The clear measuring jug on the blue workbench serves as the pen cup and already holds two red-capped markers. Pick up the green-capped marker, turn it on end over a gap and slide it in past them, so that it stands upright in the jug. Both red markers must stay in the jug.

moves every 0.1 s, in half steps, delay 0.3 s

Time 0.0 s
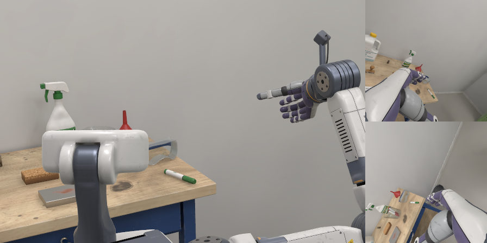C517 R552593598417532546556539573096t515488623i521606624m504606625r487607622l472604602e594641520 L393575579590528534534504406096t515512623i521394624m504394625r487393622l472396602e350644520

hold
B503500500
B512500500
B524500500
B536500500
B547500501
B554500501
B559500501
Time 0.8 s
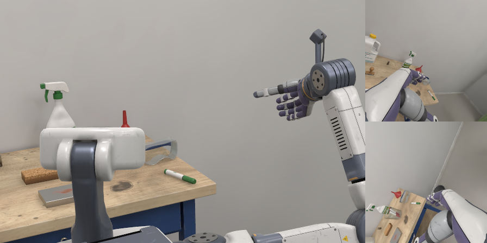C517 R550593603417532546556538573096t515488623i521606624m504606625r487607622l472604602e592641524 L390575584590528534534505406096t515512623i521394624m504394625r487393622l472396602e348644524

B563500500
B565500500
B564500500
B559500501
B553500501
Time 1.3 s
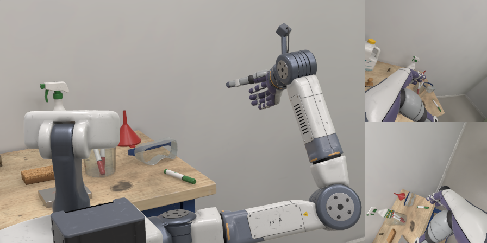C517 R535593632417532546556539574096t515488623i521606624m504606625r487607622l472604602e578641551 L376575613590528534534504406096t515512623i521394624m504394625r487393622l472396602e335644551

B545500501
B536499500
B525499500
B513501500
hold
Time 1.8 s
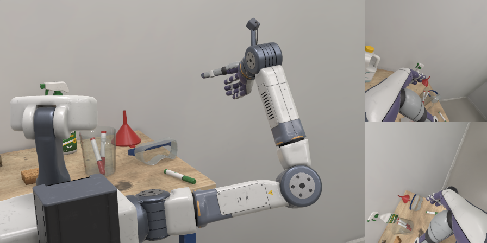C517 R521593660417532546556539574096t515488623i521606624m504606625r487607622l472604602e564641579 L362576640590528534534504406096t515512623i521394624m504394625r487393622l472396602e321644578

hold
hold
hold
hold
hold
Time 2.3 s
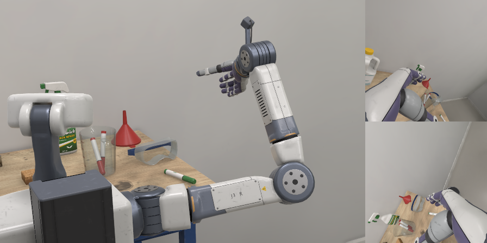C517 R519593663417532546556539574096t515488623i521606624m504606625r487607622l472604602e561641586 L360575643590528534534504406096t515512623i521394624m504394625r487393622l472396602e318644584

hold
hold
hold
hold
hold
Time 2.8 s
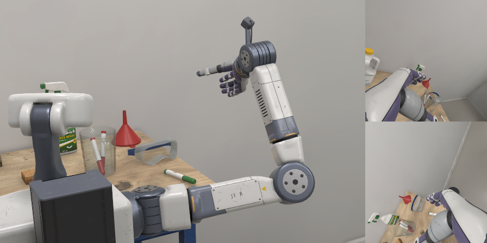C517 R519593664417532546556539574096t515488623i521606624m504606625r487607622l472604602e561641586 L360575644590528534534504406096t515512623i521394624m504394625r487393622l472396602e318644584

Ri499500500m500493500r500499500
Ri497500500m500467494r500480501l501492504
Ri495500500m501445473r501448487l503463506
Ri495500500m502449457r502437457l507439486
Rm502472461r502458447l506446460
Rm501491478r502486461l505473456
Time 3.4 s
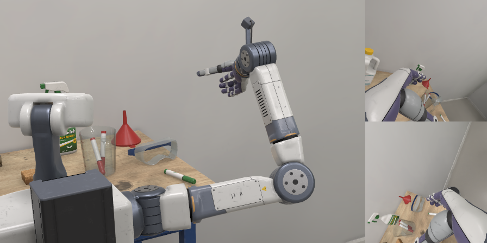C517 R519593664417532546556539574096t515488623i520606624m504595625r487602622l472603603e561641586 L360575644590528534534504406096t515512623i521394624m504394625r487393622l472396602e318644584

Rm500497491r501499487l501496474
Rm500500494r500500498l500500491
Rr500500498
R500508503500500497500t500508502i500486502r500500496l500500496
R497532513499500493500t500512502i500483502
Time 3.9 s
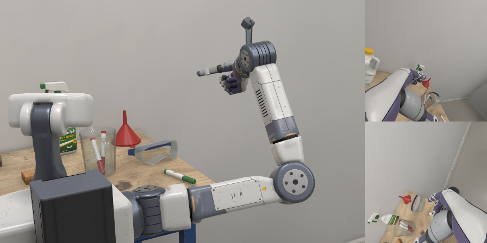C517 R519593664417532546556539574071t515488623i515605624m506543578r490540569l479538565e561641586 L360575644590528534534504406096t515512623i521394624m504394625r487393622l472396602e318644584

R495560522498502486500t500513501i500485501
R493586532498502478500t500511500i500489500
R490602537497502474500t500509500i500489500
R487610540497504474500t500510500i500489500
R487610540497504474500t500510500i500496500
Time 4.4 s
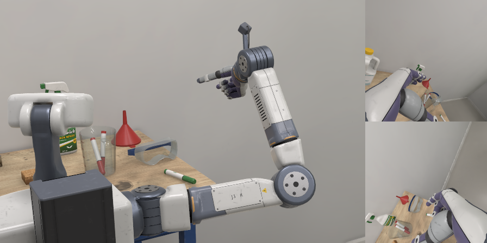C517 R519600666419536546558536573053t515499625i515589626m506544574r490540566l479539560e562643583 L360575644590528534534504406096t515512623i521394624m504394625r487393622l472396602e318644584

R487612540497502471500t500509500i500496500
R484610540497502471500t500498500i500497500
R482610541497504471500t500509499i501484498m500500499r500501499l500501498
R481610540497504474500t500503500i500499500m500499500r500501500l500501500e499490511
R478610539497504474500t500504500m500500501e499492524
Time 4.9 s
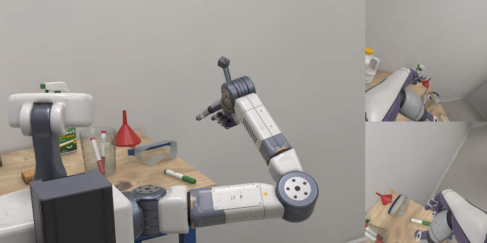C517 R516628676431555547566523571032t515514625i515578626m506544574r490540566l479539560e562645575 L360575644590528534534504406096t515512623i521394624m504394625r487393622l472396602e318644584

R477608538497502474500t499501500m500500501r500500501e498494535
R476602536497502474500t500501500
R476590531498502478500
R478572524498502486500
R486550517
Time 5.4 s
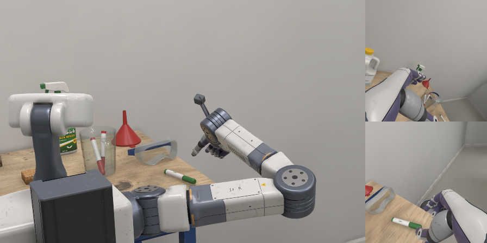C517 R511655686446570547571509569026t515518625i515574626m506543574r490541566l478540560e562643579 L360575644590528534534504406096t515512623i521394624m504394625r487393622l472396602e318644584

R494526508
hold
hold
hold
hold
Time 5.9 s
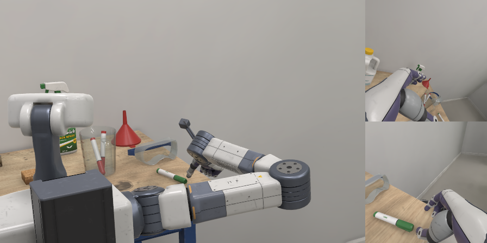C517 R507674692456577546573501569026t515519625i515575626m506544574r490540566l478540560e561642587 L360576644590528534534504406096t515512623i521394624m504394625r487393622l472396602e318644584

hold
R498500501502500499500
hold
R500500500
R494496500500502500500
